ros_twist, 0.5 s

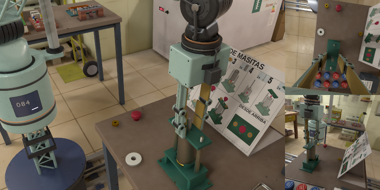R 861 367 210, 0 0 -100, 0 100 0, 49. Camera 1270 -22 703, -71 41 -58, 51 86 -1

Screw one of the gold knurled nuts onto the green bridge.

twist: {linear: {x: 0.000, y: 0.000, z: -0.008}, angular: {x: 0.01, y: 0.00, z: 0.00}}
gripper: {position: 0.064}
